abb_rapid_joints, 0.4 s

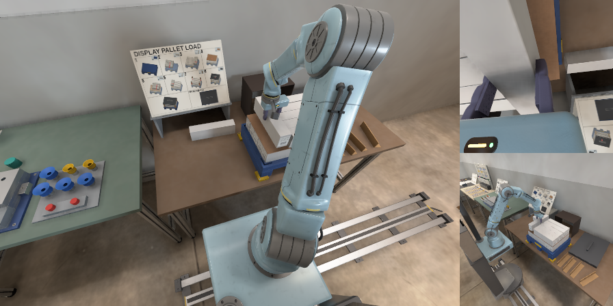R joints 31 28 17 106 -25 56 -24, 515 -153 264, 0 0 -100, 0 100 0, 48. Torso joints 532. Base. Camera 11 163 771, 57 -17 -80, -29 -96 0
MoveAbsJ [31.2,27.6,17.0,106.1,-25.3,56.0,-23.8], vmax, fine, tool0;
g_MoveTo 48.4;
Set_torso [532.3];
Set_base [0.0,0.0,0.0];

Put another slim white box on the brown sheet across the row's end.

MoveAbsJ [30.9,29.1,16.5,107.3,-25.1,52.9,-22.3], vmax, fine, tool0;
g_MoveTo 38.8;
Set_base [0.0,0.1,0.0];
